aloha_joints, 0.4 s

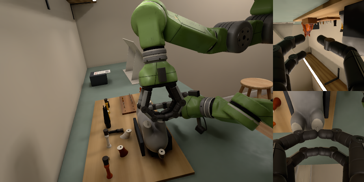R joints -8 10 67 36 144 136 -29, 583 -64 123, 5 26 -96, -99 15 -1, 0, tips 18 -8 130, 18 7 130, -18 5 129, -18 -5 129. L joints -30 3 3 93 74 -50 -143, 494 -216 80, 37 -90 -22, 93 37 7, 21, tips 18 4 145, 18 -33 147, -18 -33 146, -18 106 126. Torso joints 688. Base. Camera 733 260 359, -24 -89 -38, -94 31 -12
[-0.527, 0.061, 0.047, 1.616, 1.286, -0.870, -2.498, 0.17, 0.018, 0.004, 0.145, 0.018, -0.033, 0.147, -0.018, -0.033, 0.146, -0.018, 0.106, 0.126, -0.139, 0.169, 1.165, 0.621, 2.518, 2.368, -0.509, 0.00, 0.018, -0.008, 0.130, 0.018, 0.007, 0.130, -0.018, 0.005, 0.129, -0.018, -0.005, 0.129, 0.688, 0.000, 0.000, 0.000]

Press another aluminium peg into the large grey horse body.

[-0.521, 0.066, 0.037, 1.590, 1.318, -0.877, -2.464, 0.17, 0.018, 0.005, 0.145, 0.018, -0.033, 0.147, -0.018, -0.033, 0.147, -0.018, 0.106, 0.125, -0.134, 0.170, 1.143, 0.626, 2.535, 2.345, -0.501, 0.00, 0.018, 0.012, 0.115, 0.019, -0.023, 0.104, -0.018, -0.023, 0.104, -0.018, 0.023, 0.105, 0.688, 0.000, 0.000, 0.000]
